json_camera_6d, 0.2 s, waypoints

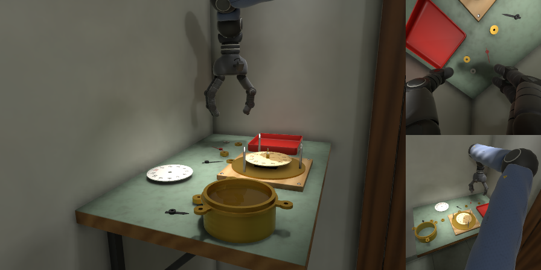R 92 -84 996, 3 97 24, -97 9 -23, 86, tips 0 -55 176, 15 54 177, -15 54 177. Base. Camera 279, -3 -97 -23
{"arm": {"position": [0.092, -0.084, 0.996], "rotation": [0.245, 0.229, -0.942, -0.969, 0.089, -0.230], "gripper": 0.086, "thumb": [0.000, -0.055, 0.176], "index": [0.015, 0.054, 0.177], "middle": [-0.015, 0.054, 0.177]}, "base": [0.000, 0.000, 0.000]}

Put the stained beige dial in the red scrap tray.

{"arm": {"position": [0.108, -0.072, 0.938], "rotation": [0.176, 0.225, -0.958, -0.984, 0.072, -0.164], "gripper": 0.094, "thumb": [0.000, -0.059, 0.177], "index": [0.015, 0.058, 0.178], "middle": [-0.015, 0.059, 0.178]}, "base": [0.000, 0.000, 0.000]}
